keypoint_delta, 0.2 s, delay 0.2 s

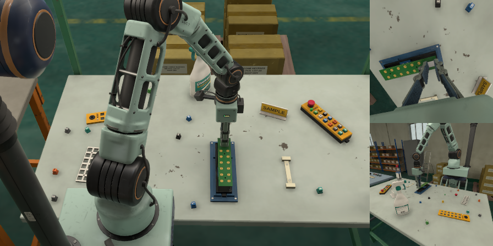R 94 1014 873, 1 100 0, 4 0 100, 19. Base. Camera 1085, -2 73 68, 100 3 0

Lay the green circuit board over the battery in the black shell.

R496516500499500506498500497 B500500500
